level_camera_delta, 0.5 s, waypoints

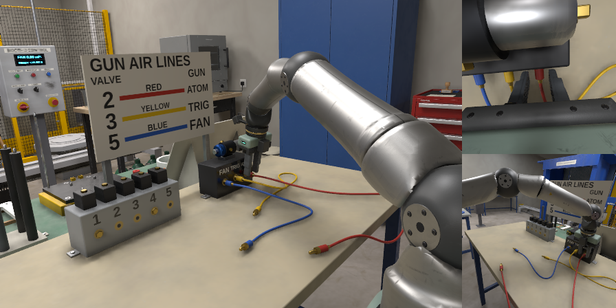R 50 350 1071, -13 98 13, 68 -1 73, 30. Camera 411, -1 26 96, 100 4 0

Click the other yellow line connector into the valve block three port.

R506468448500444501500
